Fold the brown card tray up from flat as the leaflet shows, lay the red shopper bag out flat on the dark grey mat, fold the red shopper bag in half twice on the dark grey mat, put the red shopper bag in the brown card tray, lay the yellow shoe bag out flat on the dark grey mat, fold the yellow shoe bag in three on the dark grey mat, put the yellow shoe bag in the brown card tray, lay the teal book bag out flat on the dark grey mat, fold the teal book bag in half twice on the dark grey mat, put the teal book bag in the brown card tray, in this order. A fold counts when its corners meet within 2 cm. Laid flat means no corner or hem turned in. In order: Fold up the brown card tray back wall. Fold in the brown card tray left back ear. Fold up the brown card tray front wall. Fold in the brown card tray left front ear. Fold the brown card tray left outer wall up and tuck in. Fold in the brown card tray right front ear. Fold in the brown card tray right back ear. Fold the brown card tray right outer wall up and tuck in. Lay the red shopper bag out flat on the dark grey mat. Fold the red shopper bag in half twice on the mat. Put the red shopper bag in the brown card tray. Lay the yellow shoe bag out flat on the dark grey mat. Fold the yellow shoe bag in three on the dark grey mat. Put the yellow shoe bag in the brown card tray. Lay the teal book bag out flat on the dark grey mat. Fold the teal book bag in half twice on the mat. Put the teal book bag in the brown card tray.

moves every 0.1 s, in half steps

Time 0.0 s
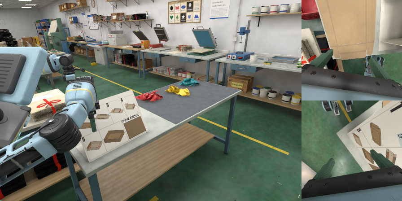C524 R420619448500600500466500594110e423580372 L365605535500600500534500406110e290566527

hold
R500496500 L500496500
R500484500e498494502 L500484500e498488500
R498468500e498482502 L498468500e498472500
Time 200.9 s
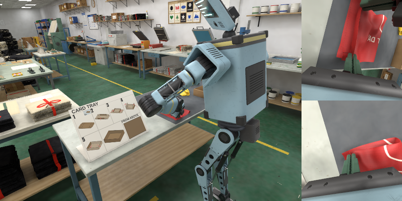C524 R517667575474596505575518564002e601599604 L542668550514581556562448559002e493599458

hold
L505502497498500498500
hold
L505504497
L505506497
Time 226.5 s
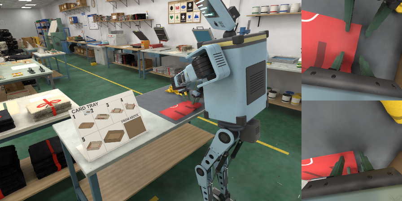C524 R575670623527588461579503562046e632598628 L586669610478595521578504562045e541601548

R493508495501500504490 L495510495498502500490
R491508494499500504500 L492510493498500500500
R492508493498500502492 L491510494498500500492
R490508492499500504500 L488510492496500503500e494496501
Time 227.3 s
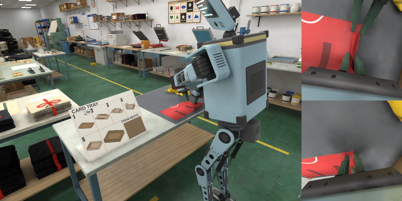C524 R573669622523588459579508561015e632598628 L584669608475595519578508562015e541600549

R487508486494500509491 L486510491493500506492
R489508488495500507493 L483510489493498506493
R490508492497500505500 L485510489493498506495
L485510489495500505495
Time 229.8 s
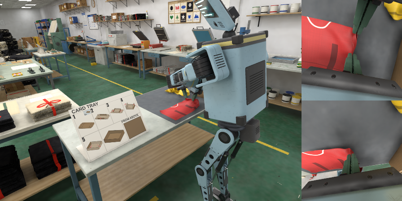C524 R570661619525588460579505561002e631595630 L581660606478595520579505562002e534597548

R485462487502500502500 L485464487502500498500e469480496
R468428476503500504500 L469430478505498495500e443466489
R459416468505500505500 L459418470507498494500
R453420461506500509500 L455424462509498492500
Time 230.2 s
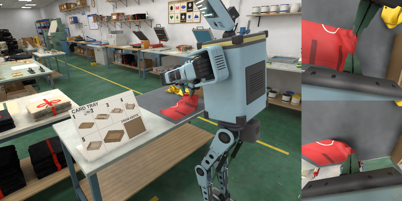C524 R563646614522591463579506561002e629590631 L574646601481595524578500562002e523591545

R448430458508500511500 L450430457512498491500
R444440456509500512500 L446438454514498489500
R438456449509500514500 L438454449516498487500e415486424
R431472445511502516500 L433470444518498486500e415492407
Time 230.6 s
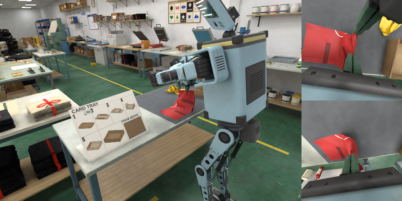C524 R550634603512595470578510562002e622585630 L562633590489593536577485562002e505588532

R427492444511502516500 L431490443520496486500e421502388
R429510445512500518500 L433508442519496484500e433510375
R432532447514500518500 L436528446519498484500
R439552451511502516500 L440546449518498486500
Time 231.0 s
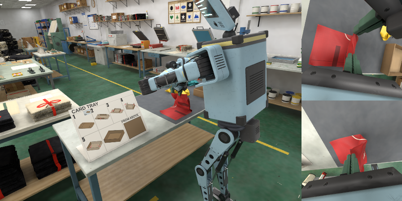C524 R535638591501598479577513563002e611585622 L547637578499587549572467561002e490590505

R442560455511502516500 L443558453518498488500
R444568456511502516500 L447566454516498489500
R449574460509500514500 L452572457514498489500e498506392
R454576467509500512500 L455572460512498489500e502502412
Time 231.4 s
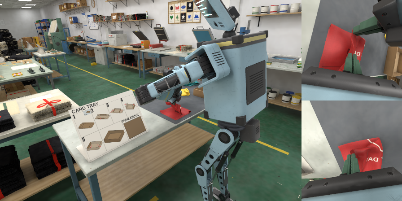C524 R523653582491599486576516563002e604591612 L535651569505581559568454557002e487593478

R459570472506502509500 L462568467509498492500e507504433
R466562476503502505500 L470562472505500495500
R474546483503500505500 L477546480504500497500
R481540488 L484540483
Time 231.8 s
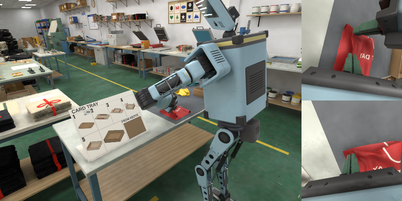C524 R517666577487598488575517563002e598596602 L529663563507578562566450556002e488594467

R489522494 L492522491
hold
L502502500
hold
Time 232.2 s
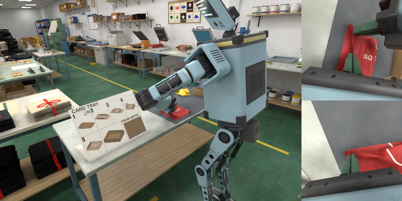C524 R516667576487598489575518563002e597597599 L527665562507578562566450556002e489594466

R500500500500500500500 L500500500500500500500
hold
hold
hold
R500500502500500500510 L502500502500500500507
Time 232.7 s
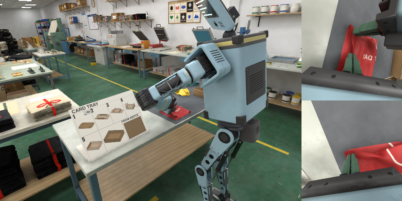C524 R516667576487598488575518564002e597597599 L527665562507578562566450556002e489594465

R498498502500500500507 L504500501
L504500501498500498500
R500496500502500500500 L503500504
hold
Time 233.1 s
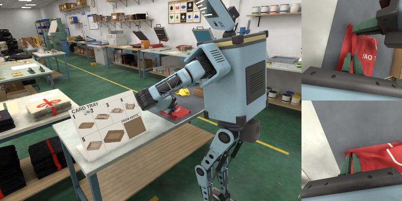C524 R516667577487599489575517564007e597596599 L528665563507578562566450556008e489594466

hold
hold
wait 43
R500500500500500500507 L500500500500500500506
hold
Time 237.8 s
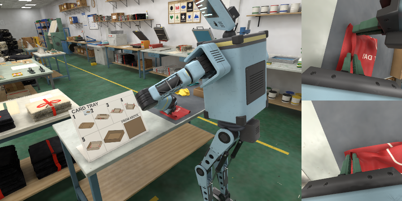C524 R516667577487599489575517564007e597596599 L528665563507578562566450556008e489594466

L500498500
hold
R498500498500500500504 L498500498500500500504
R492498493 L490498492
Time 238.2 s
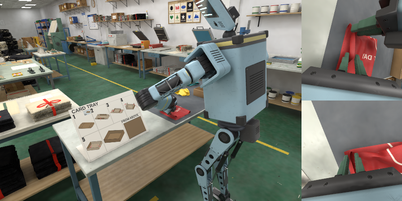C524 R516667576487599489575517564018e597596599 L528665562507578562566450556018e489594466

R485494487500500500510 L480492482500500500504
R485476487 L489478476495506503500
R490450490500500500516 L504464471487514505508
R498426498 L522450469479520506500
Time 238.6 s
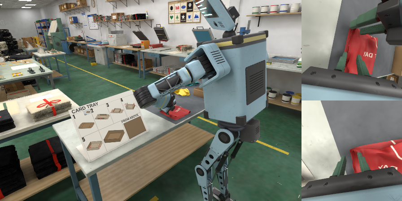C524 R513661574487599489575517564043e594593598 L526660557508581558570454555030e487588462

R505412505 L534442468475524509500
R505436505 L528460478481518506500
L512484491490508502500
R500500498
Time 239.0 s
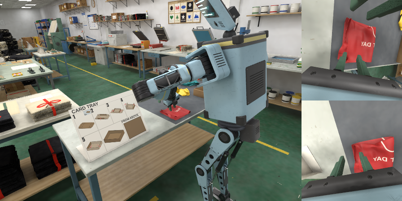C524 R514648575487599489575517564044e595588603 L531652553511589545578464551030e484583465

hold
hold
hold
hold
R500498500 L500498500
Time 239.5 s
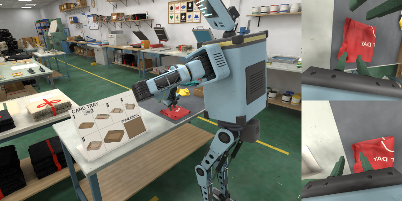C524 R514648575487599489575517564044e595588603 L531652553511589545578464551030e484583465

hold
hold
hold
L495522497483494516482e497512546
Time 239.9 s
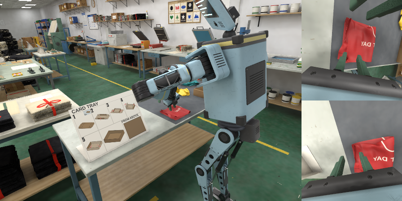C524 R514648575487599489575517564044e595588603 L531652552509590544578466553030e484583465

L490542492466486532470
L489548494467486536500
L492548493471490528500
L496548493481494518500
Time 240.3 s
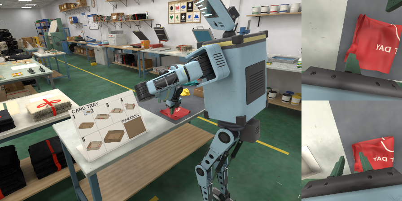C524 R514648575487599489575517564044e595588603 L529662551485596522577497564000e486590483

L497546496493496508500
L500536498498498502500
L500524500
hold
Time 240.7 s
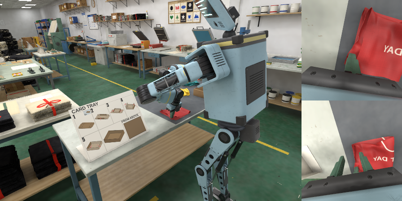C524 R514648575487599489575517564044e595588603 L529669551483596520576500565000e488595486

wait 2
L500502500
hold
L506502499e499496506
L511502496
L519502494
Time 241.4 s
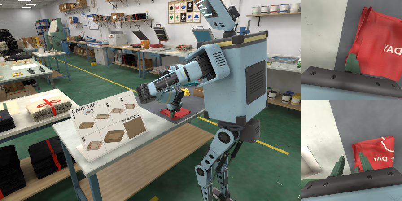C524 R514648575487599489575517564044e595588603 L530669551482596520576500565000e488594486

L521502492
L517482494
L509454496
L510436500
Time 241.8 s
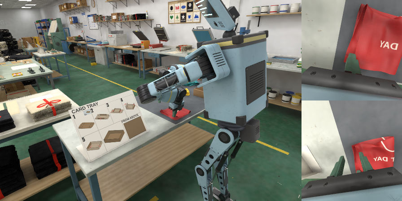C524 R514648575487599489575517564044e595588603 L533664549483596520576500565000e488594487

L523438501
L525458503
L513482501e499492516
hold
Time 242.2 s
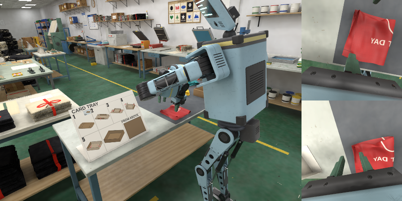C524 R514648575487599489575517564044e595588603 L537655550483596520576500565000e487592490

hold
hold
hold
L501510494491518494511
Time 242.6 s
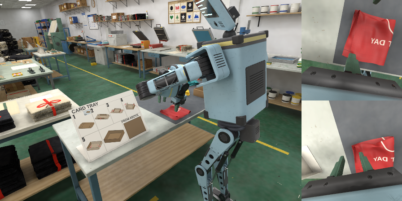C524 R514648575487599489575517564044e595588603 L537655549484597520578500563000e487591490

L501520487483536489521
L501522485481542488500
L501522484481542486515
L501522484483538487500
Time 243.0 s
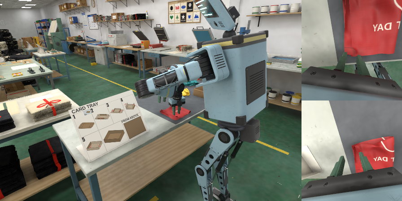C524 R514648575487599489575517564044e595588603 L537660546498600508593499536030e486588489

L501526485486532491500
L500536492491522494500
L501542496495510497500
L500534498498504498500
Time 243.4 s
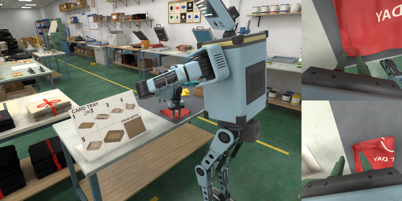C524 R514648575487599489575517564044e595588603 L537668544502600501597497523030e486590489

L500522500
L500512500
Le499496504
hold
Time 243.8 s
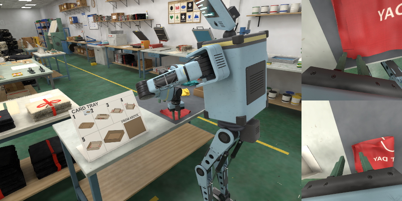C524 R514648575487599489575517564044e595588603 L537670544502600501597497523030e487590490

hold
L502494498
L503484495498500502500
L505490495
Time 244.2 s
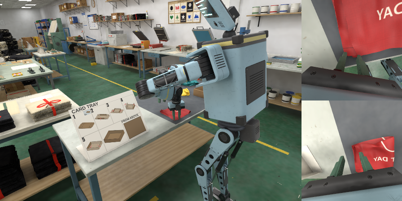C524 R513648575487599489575517564044e595588603 L538668544501600501597498523030e486590490

L505504493
L505512493
L502514498
L500510500
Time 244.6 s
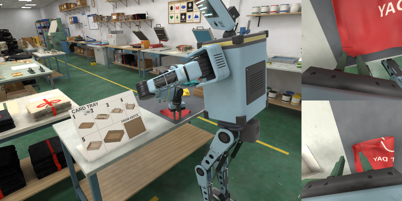C524 R514648575487599489575517564044e595588603 L538670543501600501597499523030e487591490

hold
hold
L500504500498500502500
L500504500499500504500
hold
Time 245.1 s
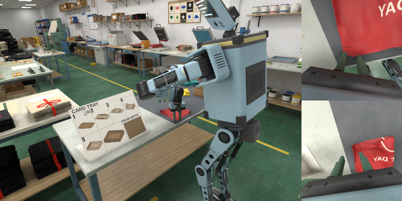C524 R514648575487599489575517564044e595588603 L538670543499600500597500523030e487591491

hold
R500500500 L498504498500500500496
L496504499500500500490
L496504499
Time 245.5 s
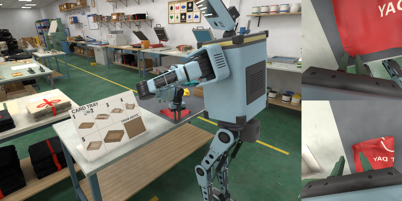C524 R514648575487599489575517564044e595588603 L538670543499600501597500522020e487591490

L496504499498498500497
L494504499
L494504499500500500495
L493504497
